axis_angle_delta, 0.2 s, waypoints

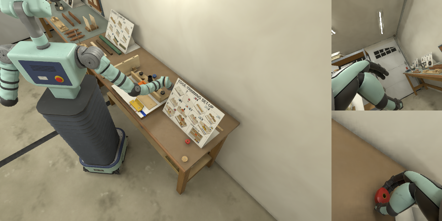R 232 -712 21, 0 0 -100, 26 -97 0, 29, tips 13 17 104, 20 60 105, 5 59 105. L 252 618 253, 78 14 -61, -46 -54 -71, 60, tips 12 -3 104, 18 -76 105, 4 -76 105. Base. Camera -822 -717 1182, 60 5 -80, 8 -100 0

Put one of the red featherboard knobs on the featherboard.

right position: 0.0 0.1 1.2; gripper: 1.4; thumb: 0.1 1.4 -0.3; index: -0.1 -0.7 -0.2; middle: 0.0 -0.6 -0.2
left position: 0.0 0.0 0.0; gripper: 6.1; thumb: 0.0 0.0 0.0; index: 0.0 0.0 0.0; middle: 0.0 -0.1 0.0
